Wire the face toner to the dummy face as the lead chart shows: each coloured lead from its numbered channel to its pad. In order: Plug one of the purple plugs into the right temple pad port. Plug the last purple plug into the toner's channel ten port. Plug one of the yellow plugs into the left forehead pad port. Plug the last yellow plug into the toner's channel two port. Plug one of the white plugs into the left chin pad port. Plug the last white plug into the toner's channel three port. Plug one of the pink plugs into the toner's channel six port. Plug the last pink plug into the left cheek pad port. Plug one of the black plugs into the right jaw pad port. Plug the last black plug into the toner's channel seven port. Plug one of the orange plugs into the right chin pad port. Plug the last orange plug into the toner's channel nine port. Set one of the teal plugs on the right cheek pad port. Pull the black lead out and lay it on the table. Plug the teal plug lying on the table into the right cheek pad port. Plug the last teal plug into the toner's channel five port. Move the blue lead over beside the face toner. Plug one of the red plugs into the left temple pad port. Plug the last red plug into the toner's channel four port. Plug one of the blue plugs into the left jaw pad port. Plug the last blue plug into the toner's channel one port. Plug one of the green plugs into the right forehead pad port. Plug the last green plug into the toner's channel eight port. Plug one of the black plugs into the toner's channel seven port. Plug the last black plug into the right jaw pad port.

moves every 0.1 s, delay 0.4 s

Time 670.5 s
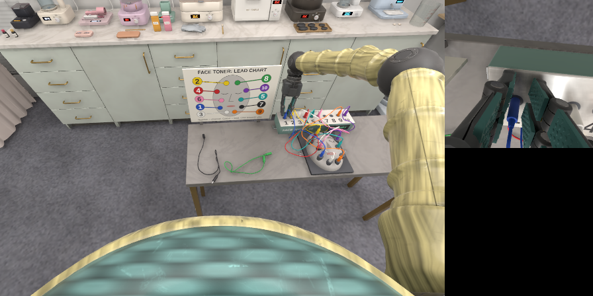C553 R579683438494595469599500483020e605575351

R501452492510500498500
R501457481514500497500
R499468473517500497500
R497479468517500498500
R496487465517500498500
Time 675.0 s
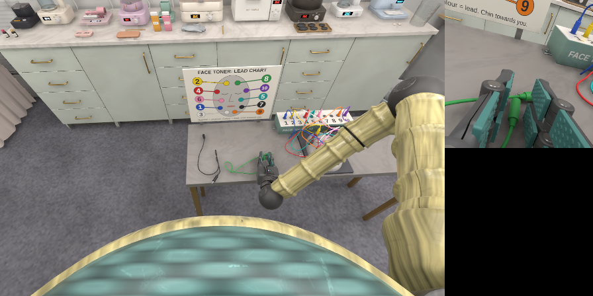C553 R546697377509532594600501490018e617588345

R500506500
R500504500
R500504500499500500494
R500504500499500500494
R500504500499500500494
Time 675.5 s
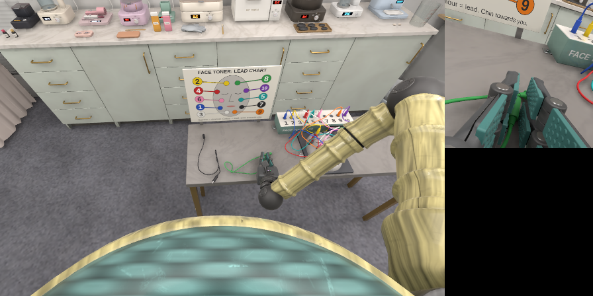C553 R546698377509532594600501490012e617589345

hold
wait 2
R499494493
R499482487
R499464491
R499452499499500500500e512462495
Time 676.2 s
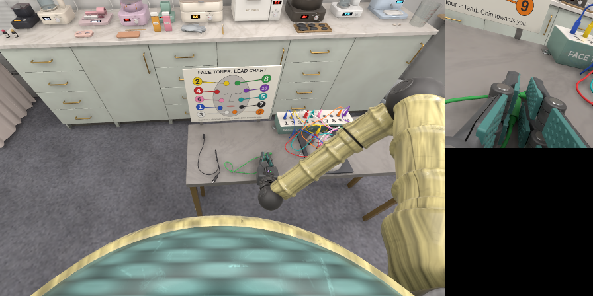C553 R546698377509531595599500490011e616589345

R497447507497500500500e513451493
R497448512494500500500e515448488
R497448514490500501500e517441483
R497450514487500501500
R496448515486500501500
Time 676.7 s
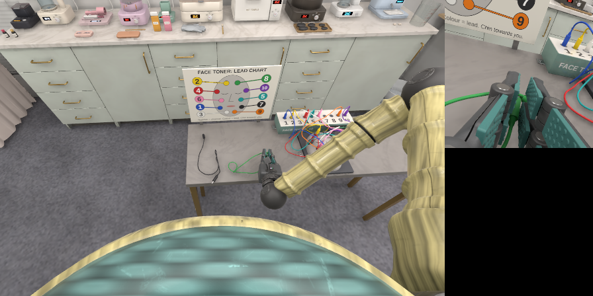C553 R546684374509533594600501490011e621578343

R496449516486500501500
R495449516486500501500
R496449517485500501500
R495450518485501501500e497443474
R494450519486501501500e492447476
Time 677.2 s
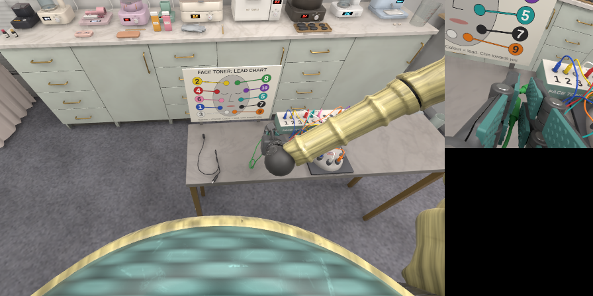C553 R545656381509550586599500490011e629548333

R493450520489500501500e491455478
R493450521492500501500
R493451521
R492452522499501500500
R491453523
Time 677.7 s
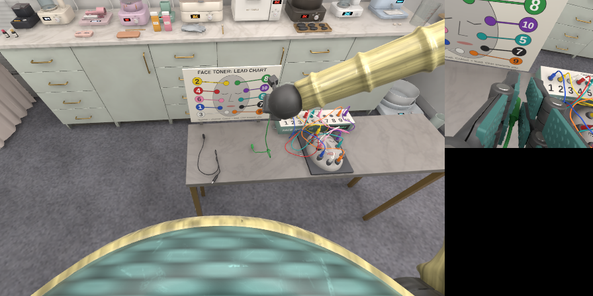C553 R542629391507571570599500489011e630518319

R491453524
R491452524
R492452523
R492451522
R492451520
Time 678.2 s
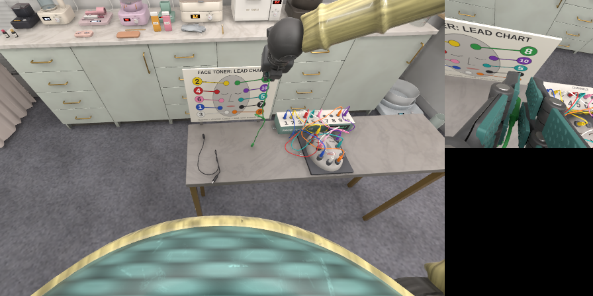C553 R538600404507576564599500489011e623499310

R494453514
R497457508
R499464504
R499473501
R499485500500501500500
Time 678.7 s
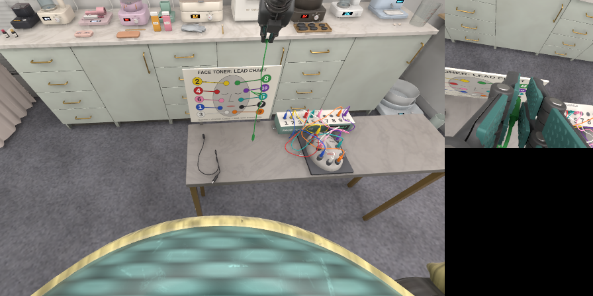C553 R534576415507577564599500489011e619493307

R499495500
hold
hold
hold
hold
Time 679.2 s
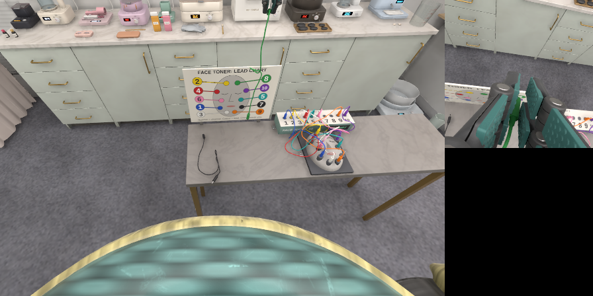C553 R534558417508577564599500488011e617488303

hold
hold
hold
hold
hold
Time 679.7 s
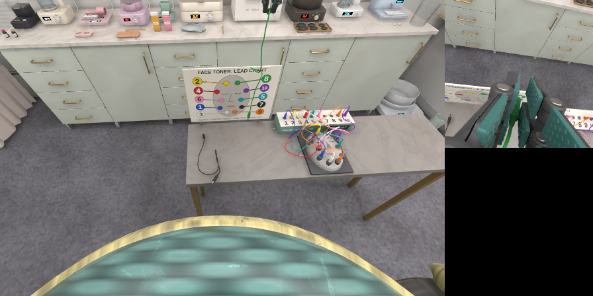C553 R534559417508576564599500488011e617488303

hold
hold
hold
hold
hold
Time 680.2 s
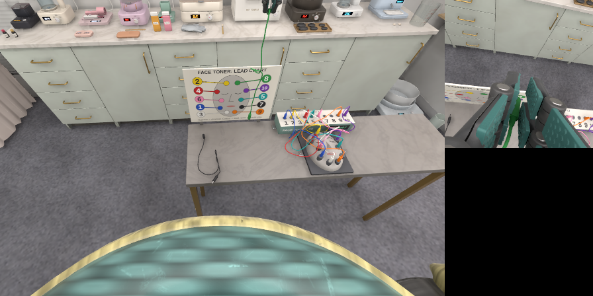C553 R534559417508576564599500488011e617488303

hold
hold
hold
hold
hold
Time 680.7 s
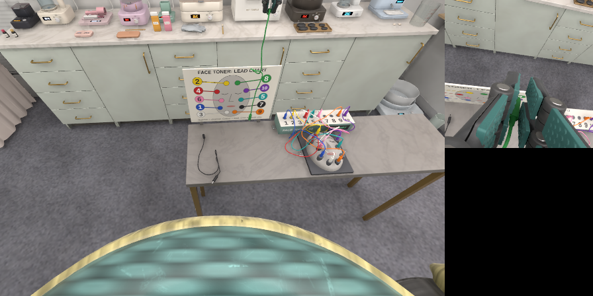C553 R534559417508576564599500488011e617488303

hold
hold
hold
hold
R498437498
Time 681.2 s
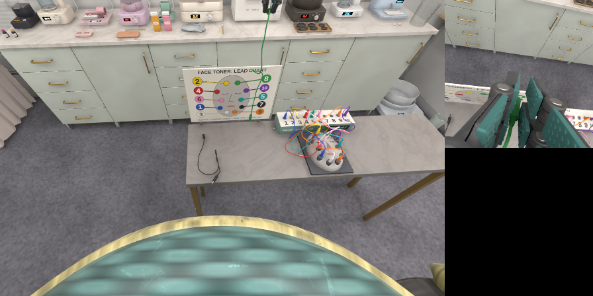C553 R534559417508576564599500488011e617488303

R497394495e495479475
R496471490
R497568492
R500523503
R501436504
R499478494
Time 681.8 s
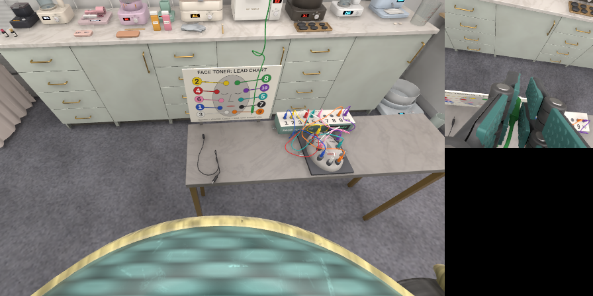C553 R533535416507577564599501488011e616483297

R496563490
R498519500
R501438507
R500483499e501499499
R497575492e505518520
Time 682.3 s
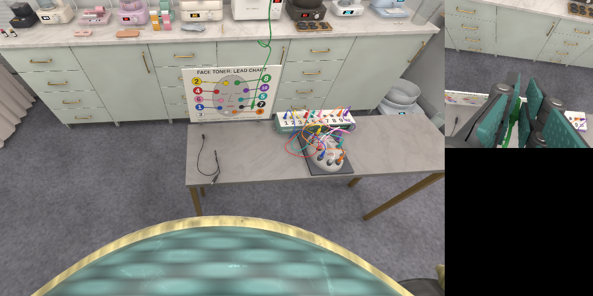C553 R533537415507577563599501488011e616483297

R498581499
R501535505
hold
R499497494
hold
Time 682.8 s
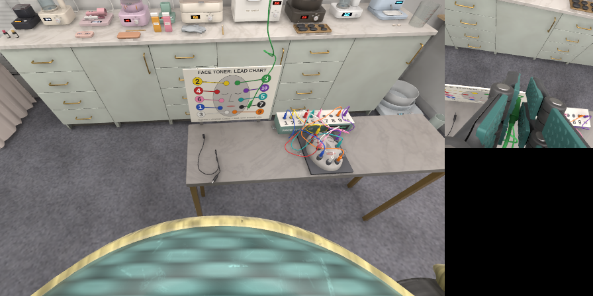C553 R533549415508576564599500488011e617486302

hold
R500503504
R500502502
hold
R498499499
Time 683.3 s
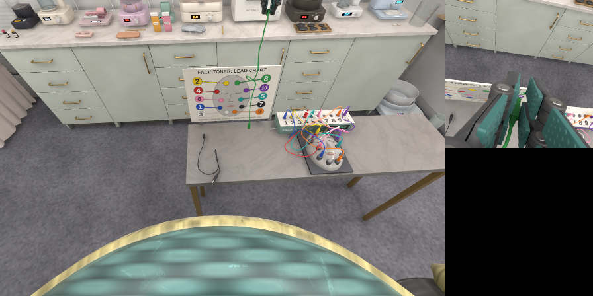C553 R533558414508576564599500488011e617487303

hold
hold
hold
hold
hold
